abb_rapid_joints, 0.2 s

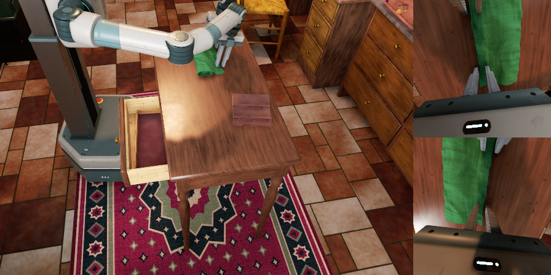R joints 87 19 -88 73 95 -98 -44, 663 -107 148, -21 -3 -98, 97 15 -21, 20. L joints 88 16 -92 77 100 -92 -21, 637 45 147, -21 -3 -98, -97 -15 21, 20. Torso joints 565. Base. Camera 547 -1385 1122, 3 64 -76, 100 -2 2
T_ROB_R: MoveAbsJ [86.5,19.4,-87.8,73.0,95.0,-98.1,-44.4], vmax, fine, tool0;
T_ROB_R: g_MoveTo 20.2;
T_ROB_L: MoveAbsJ [88.4,16.3,-91.7,76.6,100.1,-91.9,-20.9], vmax, fine, tool0;
T_ROB_L: g_MoveTo 20.2;
Set_torso [564.5];
Set_base [0.0,0.0,0.0];

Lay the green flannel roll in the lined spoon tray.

T_ROB_R: MoveAbsJ [86.5,19.4,-87.9,73.3,94.7,-98.0,-44.2], vmax, fine, tool0;
T_ROB_L: MoveAbsJ [88.4,16.3,-91.7,76.6,99.8,-91.8,-20.9], vmax, fine, tool0;
